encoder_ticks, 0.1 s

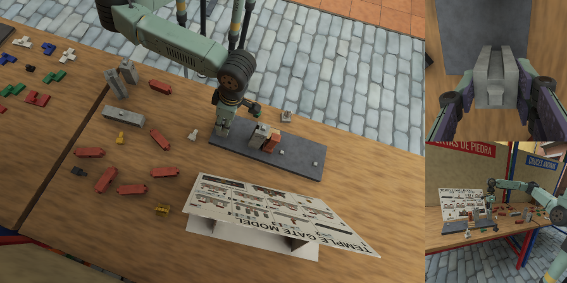R joints 14 105 -86 98 -75 92 -10, 635 305 119, 0 -1 -100, 100 9 0, 39. Torso joints 614. Base. Camera 959 376 761, -35 -11 -93, -41 91 5
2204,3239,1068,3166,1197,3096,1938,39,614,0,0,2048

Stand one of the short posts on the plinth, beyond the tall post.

2205,3234,1063,3169,1192,3091,1939,31,614,0,0,2048
